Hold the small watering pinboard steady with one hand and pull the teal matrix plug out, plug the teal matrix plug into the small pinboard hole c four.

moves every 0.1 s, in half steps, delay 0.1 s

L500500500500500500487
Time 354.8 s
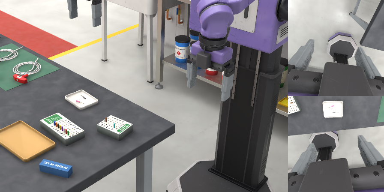C531 R453645609500600500423500564094e505569672 L543660523500600500423500563094e607578570

R501508490496492500500 L488504507498504504500
R504520472490478499497 L470510516495510510488
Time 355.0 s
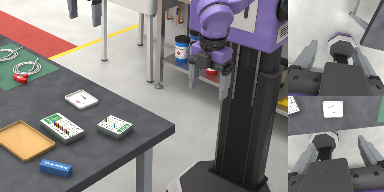C531 R453645609500600500423500564094e505569672 L543660523500600500423500564081e607578570

R508540448479458497500 L442520531490518518500
R511560427469438496500 L415528546486524527487
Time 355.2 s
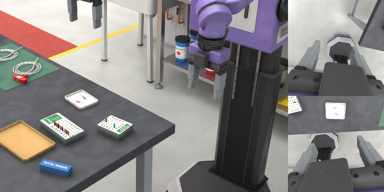C531 R454648606500600496418502557091e504570672 L540661525496600498425498566068e607578570

R515572415464426494500e408556522 L396536556482530532500
R517578410459420495500e397574520 L389540560480532536488
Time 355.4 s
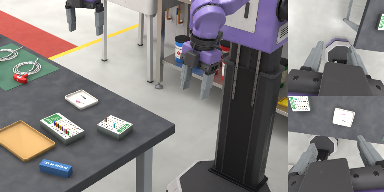C531 R455653600504599487408508539091e499572673 L532664529488599494431495572055e606577571

R519578410458420493500e400586510 L390544559480534536500
R522580414456420494496 L391546556481534538487
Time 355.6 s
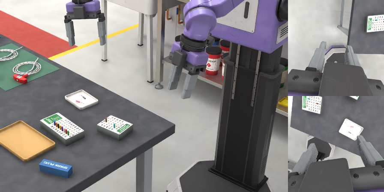C531 R457660591510597477402513514091e490578674 L522668534477597490439493579044e604578572

R526582418456420494500 L393550555481534538500
R529584421457420496500 L393554552481534538487
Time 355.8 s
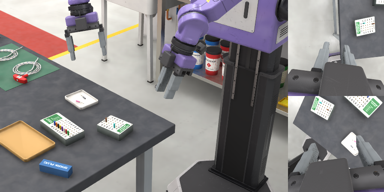C531 R459667584519593469402516487087e482586674 L512672539465593488449492585031e600579573

R528588428459420495500 L396560548481534538500
R527590434459420495500 L398564545481534538500
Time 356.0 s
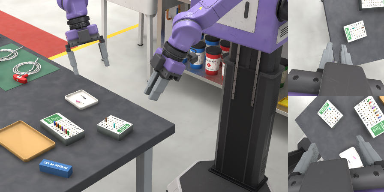C531 R461675577529589464409514461087e476596671 L503677544454588487459492591018e596581573

R530592442461424494500 L406570538483532537500
R532590449464432494500 L414572532482530535500
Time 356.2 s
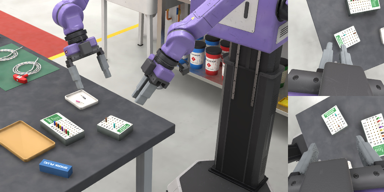C531 R464683571540584462422509439087e472606667 L493683548443581487469493595018e591586572

R531582462472450496500 L429568523484526531500
R525570472e500576469 L446560515486524527500
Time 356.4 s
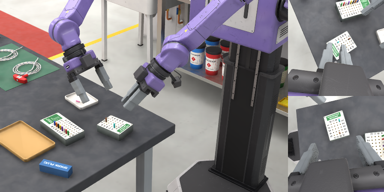C531 R466691567549579463436503423087e471616661 L486689551434574489479496598018e586592571

R517552482e500552481 L463548509489518521500
R511536488 L478534502493512516500
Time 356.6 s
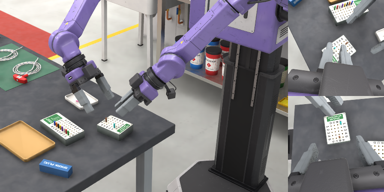C531 R468697564552577463442500419087e471624657 L481695552428569491486498599018e582598569

R506520494 L488520500496506509500
R503510498
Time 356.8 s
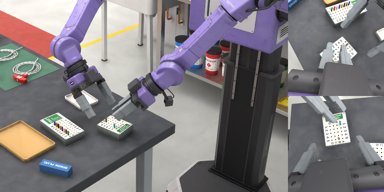C531 R469700563552577463442500419087e471627656 L479698552425565492490500599018e581603567

hold
L500500500
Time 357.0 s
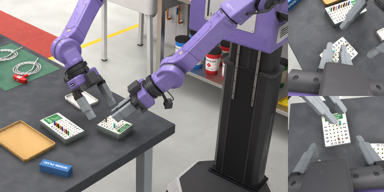C531 R470701563552577463442500419087e471628656 L479698552424564493490500600018e581605566

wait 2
R502502499 L497502499
R502508496 L493504500
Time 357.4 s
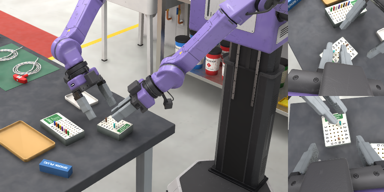C531 R470701563552577463442500419087e471628656 L479698552424564492490500600018e581605566

R506518491 L490508499
R510526489 L489516497
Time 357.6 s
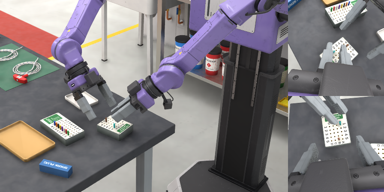C531 R470702563552577463442500419087e471628656 L478699552424564492490500600018e580605566

R514532489 L491520496
R514530489 L494522499
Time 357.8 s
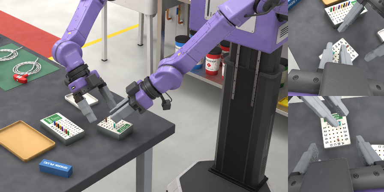C531 R470704562552577463442500419087e472630654 L477700552424564492490500600018e580607566

R512526493499500498500 L499518498
R508520495 L500516500
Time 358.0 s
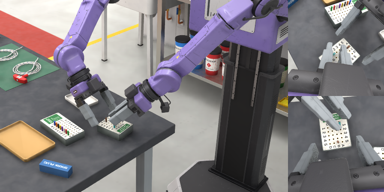C531 R472707561552577463442500419087e472631653 L476702552424564493490500600018e579609566

R507516496 L500512500
R505510497
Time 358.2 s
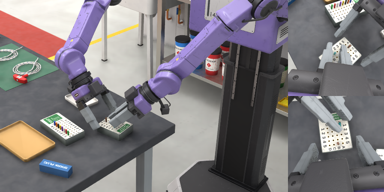C531 R473709561552576463442500419087e473633652 L477703551424564493490500600018e578610566

R503506498 L500504500
R502502499
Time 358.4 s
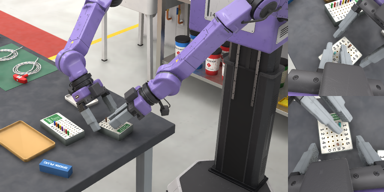C531 R473710560553576462442500419087e473634652 L476704552424564493490500600018e578611566

hold
R500500500500500500460
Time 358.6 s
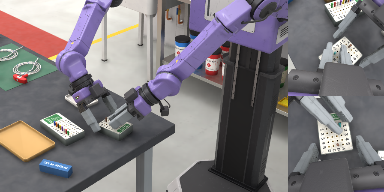C531 R473710560552576462442500419087e473634652 L476704552424564493490500600018e578611566

R500500500500500500460
R500500500500500500460
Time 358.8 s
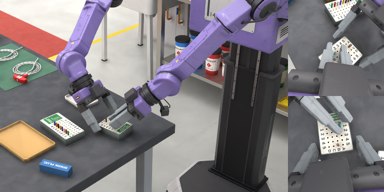C531 R473710560552576462442500419076e473634652 L476704552424564492490500600018e578611566

R500500500500500500490
R500500500500500500490
R500502500501500502490
R502508499502500503500
R502510499
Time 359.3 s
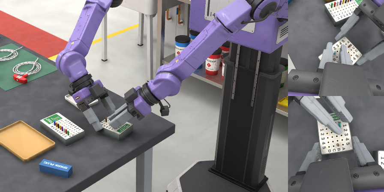C531 R473710560552576462442500419070e473634652 L476704552424564492490500600018e578611566

hold
R500512500
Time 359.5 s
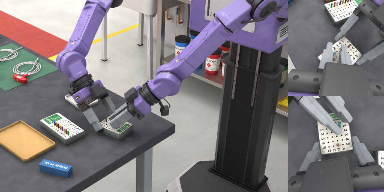C531 R473710560552576462442500419070e473634652 L476704552424564492490500600018e578611566

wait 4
L499502498
hold
L498502497
hold
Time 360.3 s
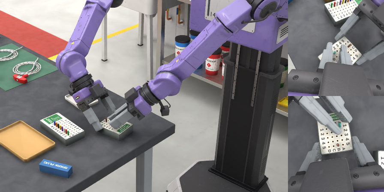C531 R473710560552576462442500419070e473634652 L477704552424564492490500600018e578611566

hold
hold
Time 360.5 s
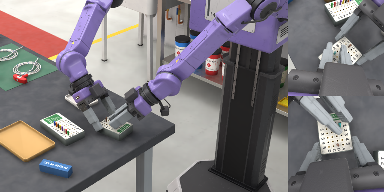C531 R473710560552576462442500419070e473634652 L476704552424564492490500600018e578611565

L499502498500500500482
hold
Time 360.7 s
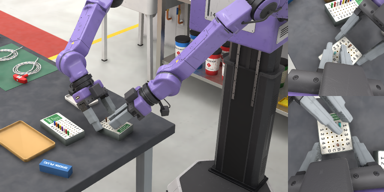C531 R473710560552576462442500419070e473634652 L476704552424564492490500600013e578611565

hold
hold
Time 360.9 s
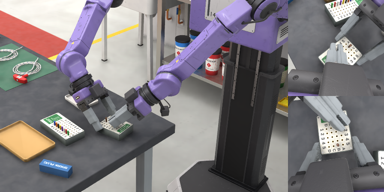C531 R473710560552576462442500419070e473634651 L476704552424564492490500600004e578611565

L499500498
L499498498
L499494498
L499490498
L500486500
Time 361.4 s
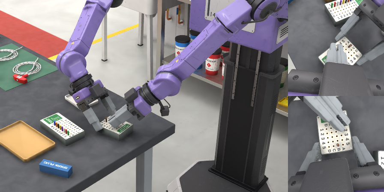C531 R473710560552576462442500419070e473634652 L476704552424564492490500600004e578611566

L500482500
L500478500
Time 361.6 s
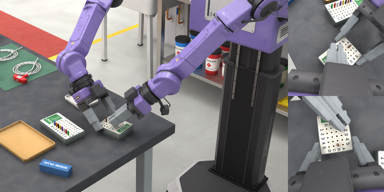C531 R473710560552576462442500419070e473634652 L476703551424564492490500600004e578610566

L500476500
L500472500
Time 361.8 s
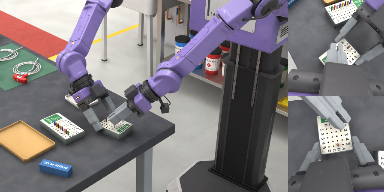C531 R473710560552576462442500419070e473634652 L476701552424564492490500599004e579609566

L499474498
L497474499
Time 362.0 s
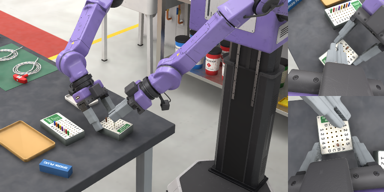C531 R473710560552576462442500419070e473634651 L477699552424564492490500599004e580607566

L494480509
L490486522
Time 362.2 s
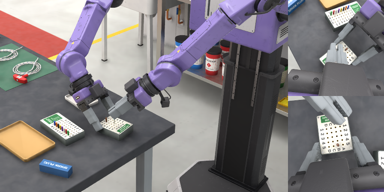C531 R473710560552576462442500419070e473634651 L477696552424564492490500599004e580605566

L485498533
L486510537
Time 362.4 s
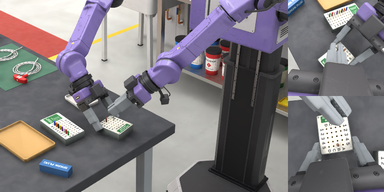C531 R473710560552576462442500419070e473634652 L476694553424564492490500600004e580604568

L486520530
L489524521
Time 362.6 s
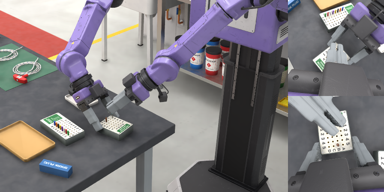C531 R473710560552576462442500419070e473634651 L475695557424564492490500600004e578603571

L493522511
L498518504
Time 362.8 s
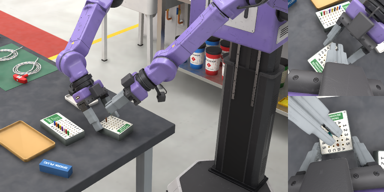C531 R473710560552576462442500419070e473634651 L474697559424564492490500600004e576604573

hold
hold
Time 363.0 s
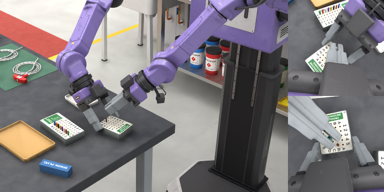C531 R473710560552576462442500419070e473634652 L473698560424564492490500600004e575605574

hold
L499504498
L499506498
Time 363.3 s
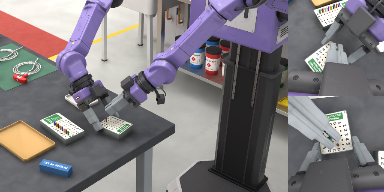C531 R473710560552576462442500419070e473634652 L473699560424564492490500600004e575605574

L499508498
L499508498
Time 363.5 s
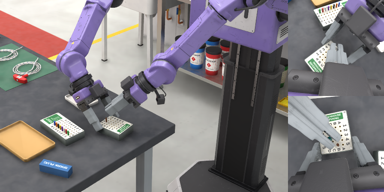C531 R473710560552576462442500419070e473634652 L473699560424564492490500600004e575606574

L497508499
L497510499
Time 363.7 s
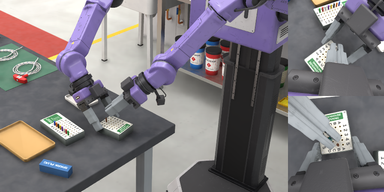C531 R473710560552576462442500419070e473634652 L473700560424564492490500600004e574606573

L499514498
L499516498
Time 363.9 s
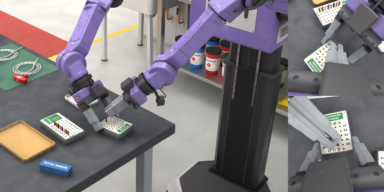C531 R473710560552576462442500419070e473634652 L473701560424564492490500600004e574606574

L499518498
L499520498
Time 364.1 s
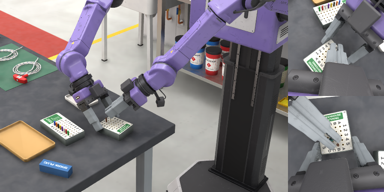C531 R473710560552576462442500419070e473634651 L473701560424564492490500600004e574607573

L499520498
L499518498
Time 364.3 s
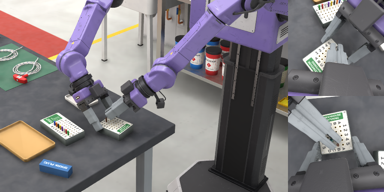C531 R473710560552576462442500419070e473634651 L473703560424564492490500599004e573608573

L499518498
L499518498
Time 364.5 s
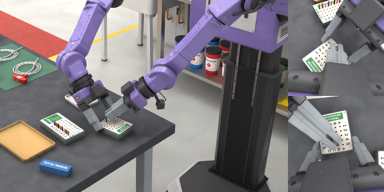C531 R473710560552576462442500419070e473634651 L473704560423564492490500599004e573609573

hold
hold
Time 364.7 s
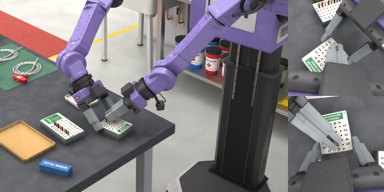C531 R473710560552576462441500419070e473634651 L473704560423564492490500599004e573609573

R500506500501500502500 L499506498
R500500500500500500516 L499502498499500498514
hold
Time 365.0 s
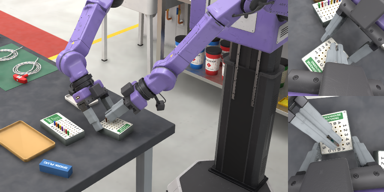C531 R473710560552576462441500419070e473634651 L473704560423564492490500600004e573609573

hold
hold
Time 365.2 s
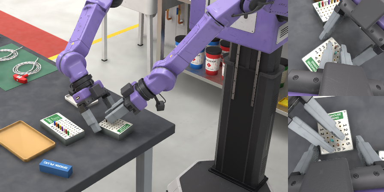C531 R473711560553576462441500419086e473634652 L473705560424564492490500600018e573609574

L501496502
L501488502
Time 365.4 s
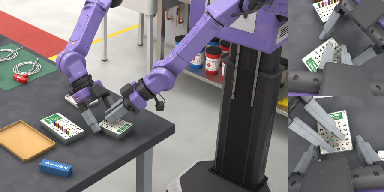C531 R473710560552576462441500419086e473634652 L473705560424564492490500599018e573609574

R500500500 L500478500
L502458499
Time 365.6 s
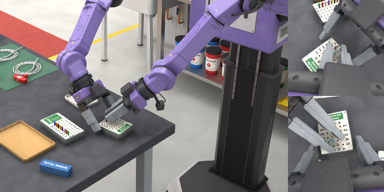C531 R473710560552576462441500419086e473634652 L473704560424564492490500600018e573609574

L509442499
L528430496
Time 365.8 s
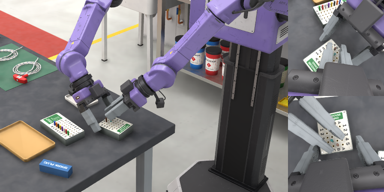C531 R473710560552576462441500419086e473634652 L473701560424564492490500599018e574606574

L548426494
L568432488
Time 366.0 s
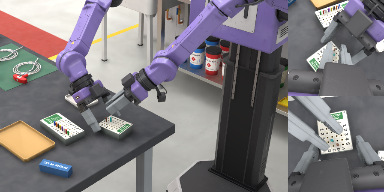C531 R473710560552576462441500419086e473634652 L475695560424564492490501599018e576601574

R500498500 L575442488
R493492504 L567458491
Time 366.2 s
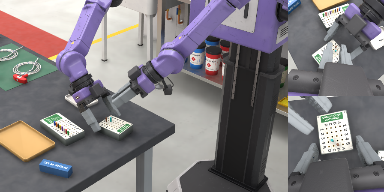C531 R473710560552576462442500419086e473634652 L480688559424564492490501599018e582595573

R484484512 L548472494
R469472522 L526486496502500499500
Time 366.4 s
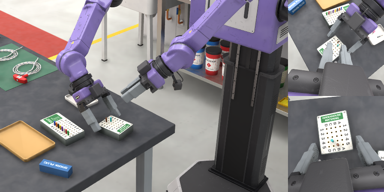C531 R473710560552576462442500419086e473634652 L487684558423564492490501599018e587589572

R456462532
R441452541
